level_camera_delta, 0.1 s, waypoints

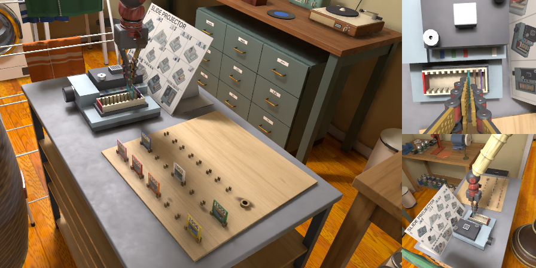R -179 529 1023, -5 99 9, 85 0 53, 2. Base. Camera 671, 6 58 81, 100 -10 0

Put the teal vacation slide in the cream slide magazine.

R500502500500500500498 B500500500
